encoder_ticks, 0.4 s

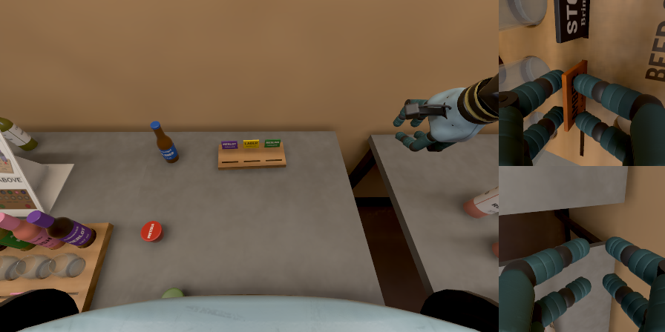R joints 114 92 -101 133 83 -82 42, 418 -329 1125, 39 0 -92, 92 -1 39, 12, tips 19 -1 128, 19 27 131, -19 27 131, -19 0 125. L joints 112 124 -130 53 118 -57 -76, 121 751 876, 40 3 -92, -91 -6 -40, 5, tips 18 1 127, 19 -21 133, -19 -22 134, -19 2 125. Torso joints 781. Base. Head 0 57. Camera 120 2 1468, 54 0 -84, 0 -100 0
3340,3090,900,3561,2992,1111,2531,12,19,-1,128,19,27,131,-19,27,131,-19,0,125,3325,3460,572,2649,3388,1397,1183,5,18,1,127,19,-21,133,-19,-22,134,-19,2,125,781,0,0,2048,2049,2699

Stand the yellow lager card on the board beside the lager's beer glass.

3340,3089,900,3561,2992,1111,2531,12,19,-1,128,19,27,131,-19,27,131,-19,0,125,3326,3460,572,2649,3388,1397,1183,12,18,1,128,19,-27,131,-19,-27,131,-19,0,125,781,0,0,2048,2050,2699
